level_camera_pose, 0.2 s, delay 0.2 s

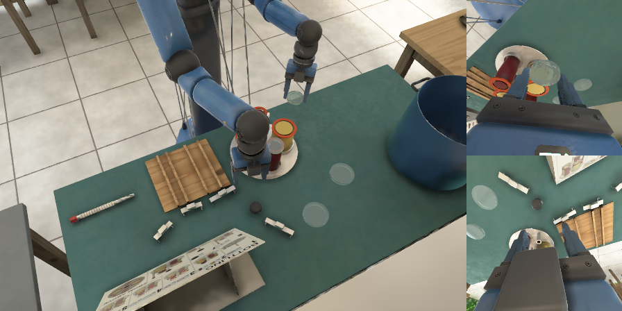R 43 810 468, 0 100 0, -98 0 -19, 70. L 214 849 813, -7 97 -25, 96 -1 -28, 57. Base. Camera 1013, 0 83 55, 100 0 0
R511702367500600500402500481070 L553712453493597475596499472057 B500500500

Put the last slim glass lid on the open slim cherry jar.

R510702367500600500402500481070 L534698445500597474600500500047
